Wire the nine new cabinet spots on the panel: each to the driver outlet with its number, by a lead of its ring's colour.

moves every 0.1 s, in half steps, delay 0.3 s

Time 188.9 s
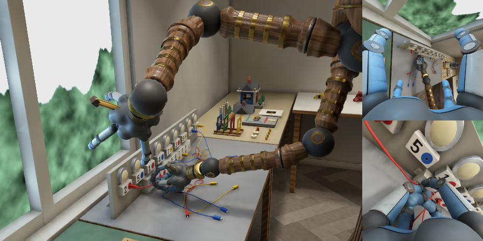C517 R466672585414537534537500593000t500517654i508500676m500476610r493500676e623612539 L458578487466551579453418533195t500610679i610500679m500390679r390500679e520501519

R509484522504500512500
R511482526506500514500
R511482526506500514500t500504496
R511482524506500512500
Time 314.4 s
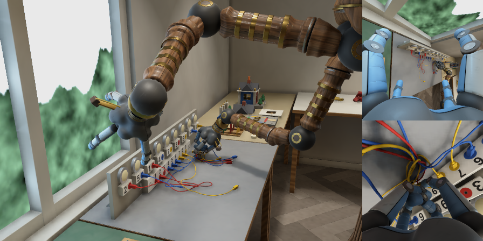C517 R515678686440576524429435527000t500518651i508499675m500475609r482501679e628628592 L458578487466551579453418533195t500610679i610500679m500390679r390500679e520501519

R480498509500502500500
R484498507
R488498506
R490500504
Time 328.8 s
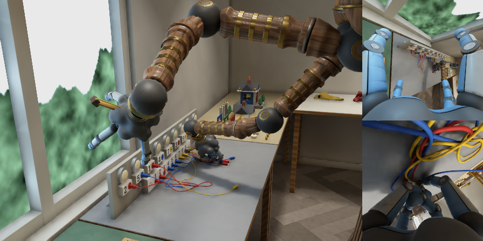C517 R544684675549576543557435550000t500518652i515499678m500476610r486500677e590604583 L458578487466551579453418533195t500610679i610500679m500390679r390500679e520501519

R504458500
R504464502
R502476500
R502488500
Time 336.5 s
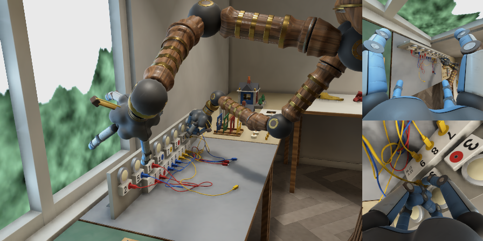C517 R505658699444579524427439531000t500518650i514496677m500476610r488499676e604615597 L458578487466551579453418533195t500610679i610500679m500390679r390500679e520501519

Rt500504496i509500500r491500500
Rt500504496i505502501r493501501
Rt500504497i501502501r494501502
Rt500504498i499502502r499501503
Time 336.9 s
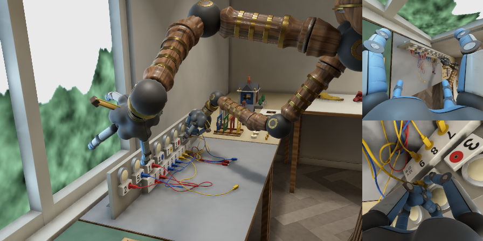C517 R504658699444579524427439531000t500518651i522496677m500476610r480499676e604615597 L458579487466551579453418533195t500610679i610500679m500390679r390500679e520501519

Ri496503502r502500502
Ri494504501r503500501
Rt500505493i494506501
Ri496507500
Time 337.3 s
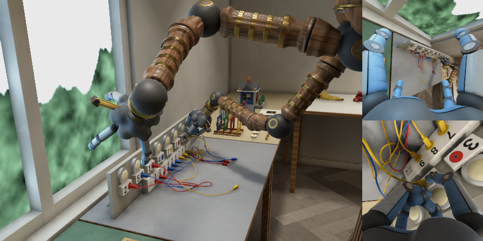C517 R505658699444579524427439531000t500518653i524497678m500476610r474500678e604615597 L458578487466551579453418533195t500610679i610500679m500390679r390500679e520501519

Ri499508499
R502498500i504509499e492494498
R514500498502500502500i509509500e504504492
R526504495502500504500i509507500
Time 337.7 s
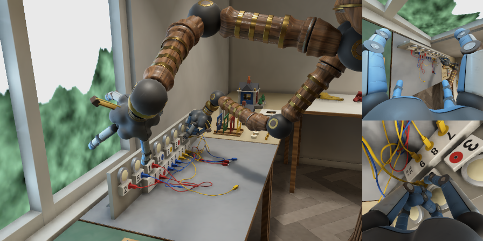C517 R505658699444579524427439531000t500519651i519498679m500476610r477500679e604615597 L458578487466551579453418533195t500610679i610500679m500390679r390500679e520501519

R534506493502498506500t500504496i509501500
R532506491502496506500t500504497i500495500
R520502495t500504497i496494501
Rt500504498i495495501
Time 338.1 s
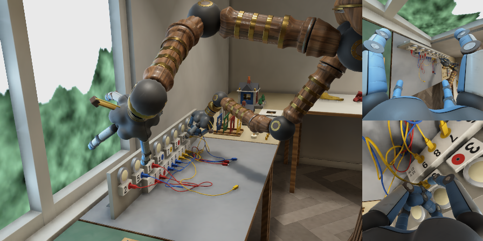C517 R508659698443578524428438530000t500519651i525507678m500476610r477500678e607617596 L458579487466551579453418533195t500610679i610500679m500390679r390500679e520501519

Ri496498500r501500500
Rt500504497
Ri491500500r509500500
Rt500505493i482500491r517500491
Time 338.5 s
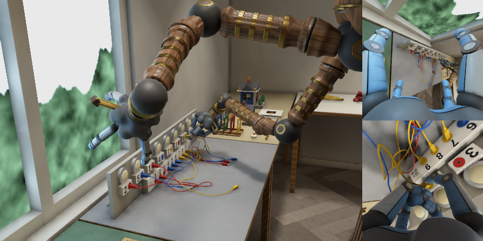C517 R511659697440577524429436528000t500518654i524501679m500476610r477500678e612620595 L458578487466551579453418533195t500610679i610500679m500390679r390500679e520501519

Rt500506492i481500489r519500489
Rt500505493i482500489r518500489
Ri483500488r517500488
Ri483501488r517500488
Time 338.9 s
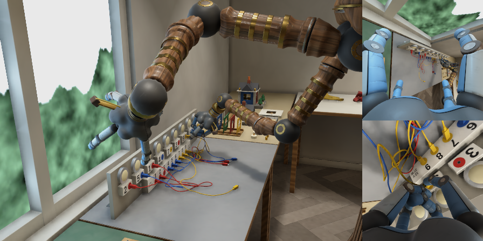C517 R511659697440577524429436528000t500518653i516500678m500476610r485500677e612620595 L458578487466551579453418533195t500610679i610500679m500390679r390500679e520501519

hold
hold
Rt500504497
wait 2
R496502502
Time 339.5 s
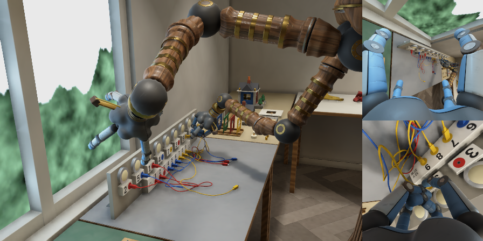C517 R511660697440577524429436528000t500518651i510500674m500476610r490500673e612620595 L458578487466551579453418533195t500610679i610500679m500390679r390500679e520501519

R486504502
R480500503
R474496507
R472496509t500505494
R472494511
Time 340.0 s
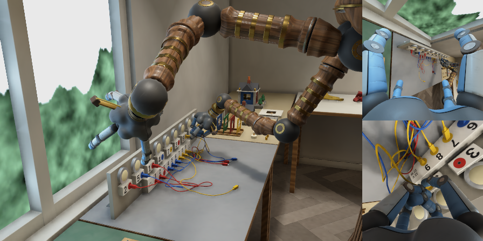C517 R511660697440577524429436528000t500518652i510497673m500476610r490498673e611620595 L458578487466551579453418533195t500610679i610500679m500390679r390500679e520501519

R470496509
R470500509t500504496
R472502509
R476504511t500504497
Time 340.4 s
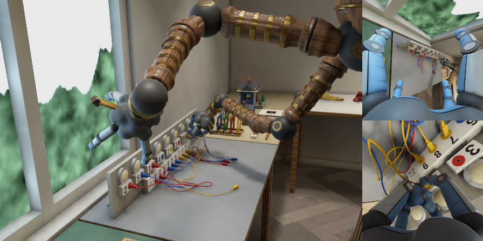C517 R508660698441577523428436529000t500519651i511490672m500476610r491491672e608618596 L458578487466551579453418533195t500610679i610500679m500390679r390500679e520501519

R476502513
R476500513
R476500511
R476500507
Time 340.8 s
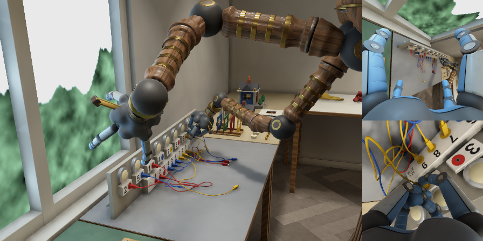C517 R507659698441578523428437529000t500518652i511487671m500476610r491487670e607617597 L458578487466551579453418533195t500610679i610500679m500390679r390500679e520502519

R486502504
R498506500
R506506496e508506490
R510504494
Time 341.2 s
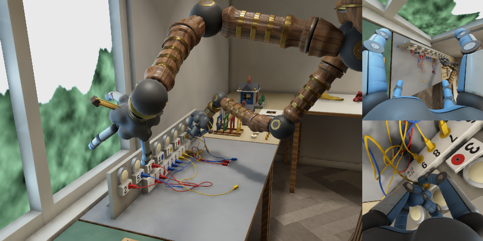C517 R507659698442578523428437529000t500518652i511486671m500476610r491486670e606616597 L458578487466551579453418533195t500610679i610500679m500390679r390500679e520502519

R504500496t500505495
R500498500i482504489r517504489
Rr517502488
Rt500504496i482502488
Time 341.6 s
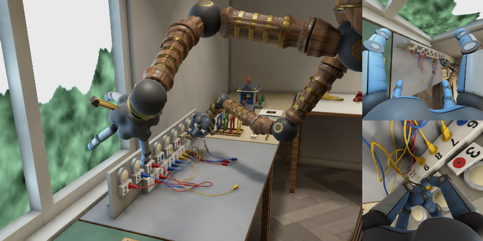C517 R509661697441577524428436528000t500518652i511496672m500476610r490497672e609619595 L458579487466551579453418533195t500610679i610500679m500390679r390500679e520502519

Rt500504497i504501500r495500500
Ri509500500r491500500
Rt500504497
Ri509500500r491501500
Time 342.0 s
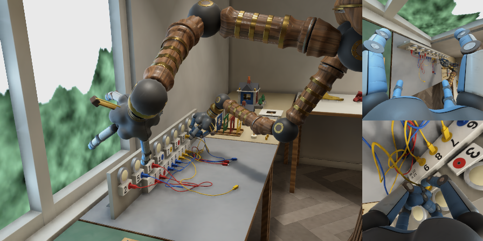C517 R509661697441577524429436528000t500518652i511496673m500476609r490497672e610619595 L458578487466551579453418533195t500610679i610500679m500390679r390500679e520501519

Rt500505493i510501503r490502503
Ri505502505r495502505
Rt500505493i499503503r501502503
Ri496502502r504502502
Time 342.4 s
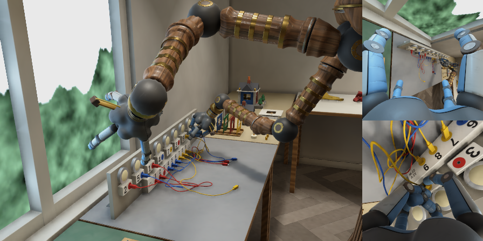C517 R509660697440577524429436528000t500517654i519496672m500477610r482497672e610619595 L458578487466551579453418533195t500610679i610500679m500390679r390500679e520501519

Ri498502502r501501502
Rt500504496i500501502r499501503
hold
Rt500504497
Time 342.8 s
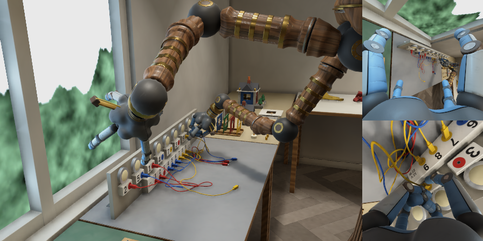C517 R509660697440577524429436528000t500519650i522499677m500476610r479500676e610619595 L458578487466551579453418533195t500610679i610500679m500390679r390500679e520501519

Rt500504497
R504496498t500504498
R514480494
R530464489500498500500
R551456478500488500500t500505493
R563460470500476500500
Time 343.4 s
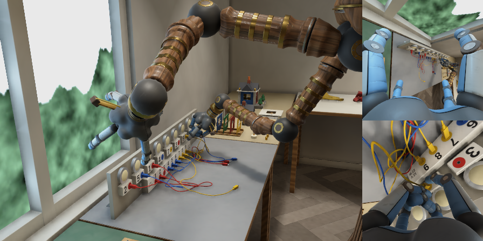C517 R509660697440577524429436528000t500518653i522500679m500476609r477500679e610619595 L458578487466551579453418533195t500610679i610500679m500390679r390500679e520501519

R555484472498460500500t500505493
R539508477498446500500e503498532
R529518479498440500500e489490540
R527518477498440500500t500504496e484488546
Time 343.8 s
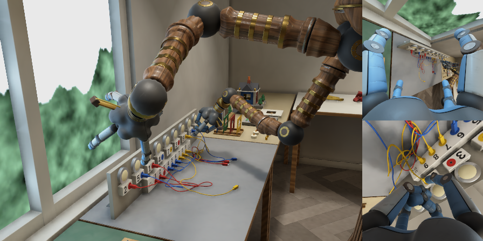C517 R519652692439577519426436521000t500518651i522500678m500476610r477500679e617623594 L458578487466551579453418533195t500610679i610500679m500390679r390500679e520501519

R529518477498440500500e482486547
R529516477498440502500t500504497e478480549
R529514477498440502500t500504497e476478551
R527516477500440500500t500504498e476476553
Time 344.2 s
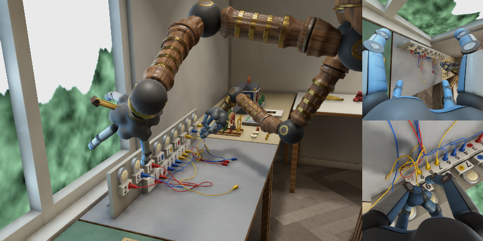C517 R526655686437577492424436490000t500519651i522500678m500476610r477500679e618623602 L458579487466551579453418533195t500610679i610500679m500390679r390500679e520501519

R525516477500442498500
R525516477498444498500
R519510483498456500500t500505493
R512506488500470500500e501490534
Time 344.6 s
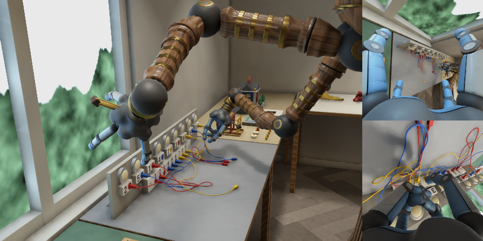C517 R532658680446576465437436457000t500518653i522500678m500476610r477500679e614619612 L458578487466551579453418533195t500610679i610500679m500390679r390500679e520501519

R508504490502476500500t500505493e523500541
R510504490500478500500e536502549
R512506488498478500500e536500551
R512508486500476500500t500504496e534496551
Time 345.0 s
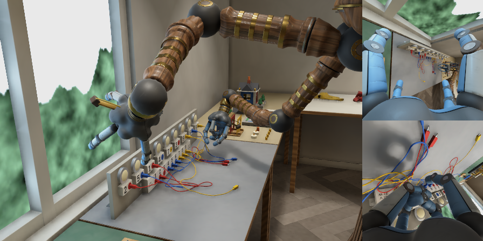C517 R536661676460576449453435440000t500518652i522500678m500476610r477500679e613616620 L458578487466551579453418533195t500610679i610500679m500390679r390500679e520501519

R512508486500474500500e528492551
R512506486498472502500t500504497e522486551
R510506486498472502500t500504497e516484551
R513508484500468502500t500504498e514478551
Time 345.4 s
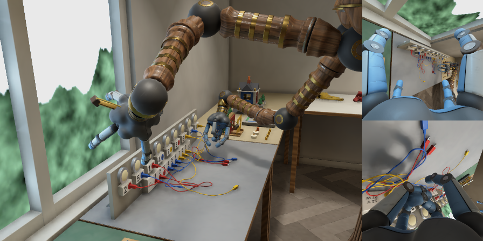C517 R539663673472577443466436431000t500519651i522500678m500476610r477500679e622617631 L458578487466551579453418533195t500610679i610500679m500390679r390500679e520501519

R515508480500462500500e510474552
R517508479500460500500e502468554
R517512477500456500500t500505493e496464552
R519514475500450502500e488460550
